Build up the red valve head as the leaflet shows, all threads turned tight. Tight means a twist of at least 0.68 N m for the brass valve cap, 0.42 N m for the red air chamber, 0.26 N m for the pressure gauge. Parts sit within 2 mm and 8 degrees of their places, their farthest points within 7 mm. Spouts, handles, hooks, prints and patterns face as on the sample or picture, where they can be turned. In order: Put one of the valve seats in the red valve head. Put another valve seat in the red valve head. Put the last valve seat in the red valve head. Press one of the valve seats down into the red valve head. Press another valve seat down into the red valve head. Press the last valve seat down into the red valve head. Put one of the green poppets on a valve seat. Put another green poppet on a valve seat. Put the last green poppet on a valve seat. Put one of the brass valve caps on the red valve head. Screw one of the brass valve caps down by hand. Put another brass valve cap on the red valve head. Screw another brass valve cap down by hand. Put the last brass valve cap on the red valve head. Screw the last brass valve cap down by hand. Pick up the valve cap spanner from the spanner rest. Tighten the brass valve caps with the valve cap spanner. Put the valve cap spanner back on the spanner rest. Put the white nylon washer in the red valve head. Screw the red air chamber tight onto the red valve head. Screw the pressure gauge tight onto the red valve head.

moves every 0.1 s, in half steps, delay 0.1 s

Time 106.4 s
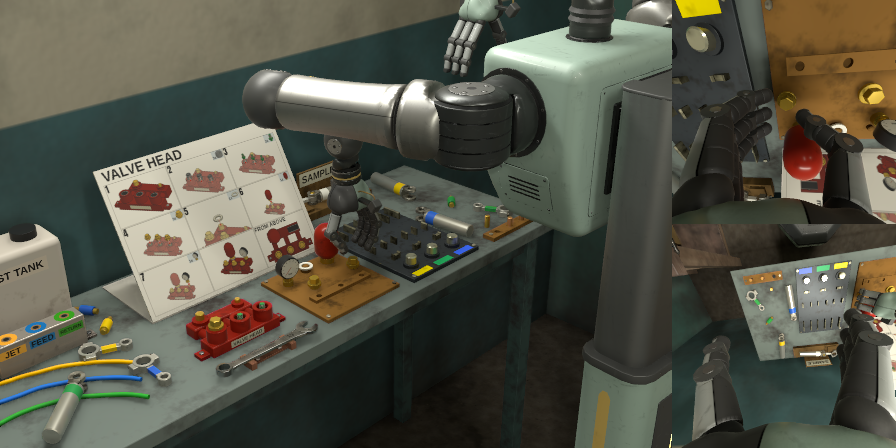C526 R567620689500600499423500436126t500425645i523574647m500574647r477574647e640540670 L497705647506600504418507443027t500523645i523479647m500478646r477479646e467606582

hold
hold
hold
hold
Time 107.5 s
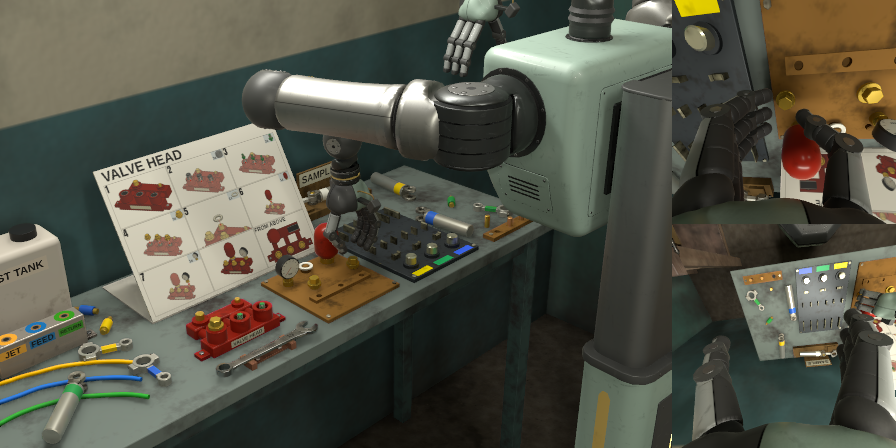C526 R567620689500600499423500436126t500425645i523574647m500574647r477574647e639540670 L496705647506600504418507443027t500523645i523479647m500478646r477479646e467606582

L500530494
L500534496
L500528498t500499500i500501500m500501500r500501500
L500516498t500496500i500505500m500504500r500504500
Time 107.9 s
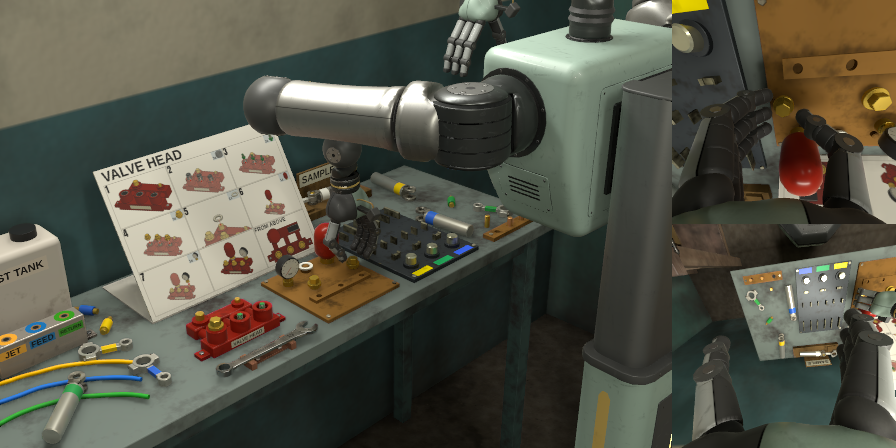C526 R566620689500600499423500436126t500425645i523574647m500574647r477574647e639540670 L496712647506600503418507443027t500523645i523479647m500478646r477479646e468610583

L502506496t500492500i500508500m500508500r500508500
L502500498502502502500t500490500i500505500m500510500r500509500
Lt500496500i500505500m500505500r500504500
L500498498500500500500t500501500i500505500m500499500r500504500
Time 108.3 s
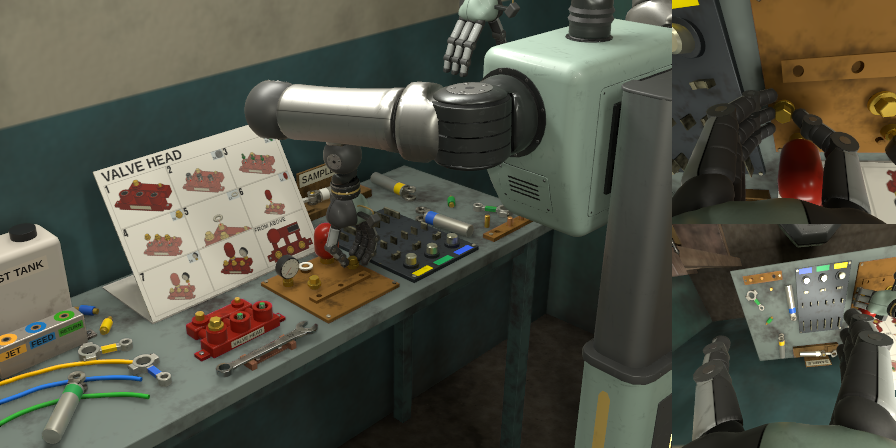C526 R567620689500600499423500436126t500425645i523574647m500574647r477574647e639540670 L496713647506600504418507444015t500517645i523485647m500484647r477486646e468610583

Lt500498499i500501500m500502499r500499500
Lt500494497i500502499m500504498r500501499
Lt500495498i500500499
Lt500494498i500501499r500501499
